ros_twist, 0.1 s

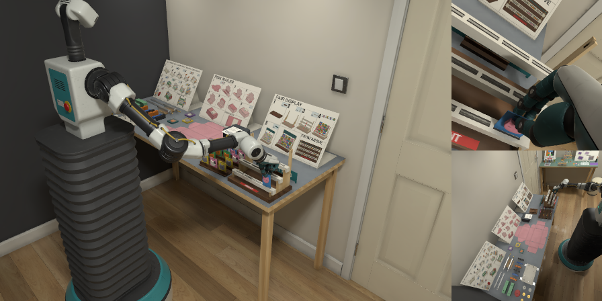R 459 -617 916, 11 3 -99, 98 -16 10, 0, tips 15 40 124, 24 51 126, 6 52 125, -10 43 56, -22 42 51. Base. Camera -750 -1426 1798, 67 58 -47, 66 -76 0

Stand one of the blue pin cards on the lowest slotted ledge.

twist: {linear: {x: 0.002, y: -0.016, z: -0.026}, angular: {x: 0.20, y: -0.05, z: 0.00}}
gripper: {position: 0.000}
thumb: {thumb_x: 0.000, thumb_y: 0.000, thumb_z: 0.000}
index: {index_x: 0.000, index_y: 0.000, index_z: 0.000}
middle: {middle_x: 0.000, middle_y: 0.000, middle_z: 0.000}
ring: {ring_x: 0.000, ring_y: 0.000, ring_z: 0.000}
little: {little_x: 0.000, little_y: 0.000, little_z: 0.000}
cmd_vel: {linear: {x: 0.000, y: 0.000}, angular: {z: 0.00}}
